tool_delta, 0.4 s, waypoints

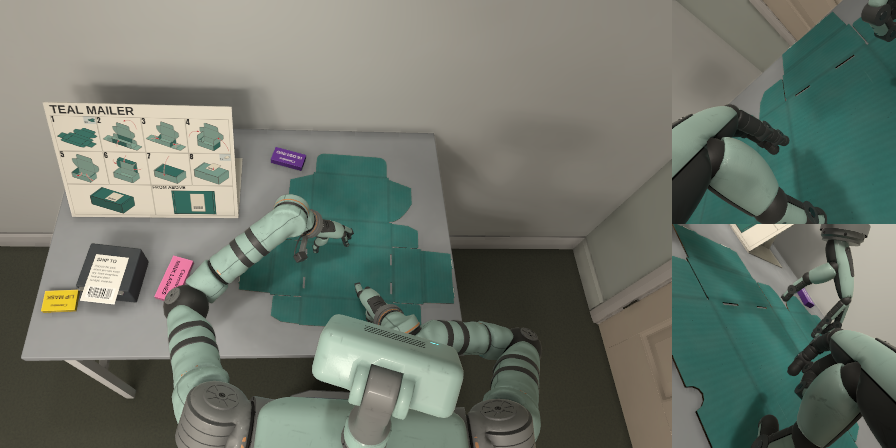R 147 1140 399, -6 98 16, -38 -18 91, 28, tips 13 11 91, 13 67 91, 5 37 62. L 70 1130 550, 1 100 0, -95 1 -31, 65, tips 13 -1 105, 17 -79 107, 4 -79 105. Base. Camera 1974, 6 88 48, 100 -7 0

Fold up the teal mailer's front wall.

R500500500500500500499t500500500i500500500m500500500 L489510514500499529505t500504500i500497498m500499500 B500500500
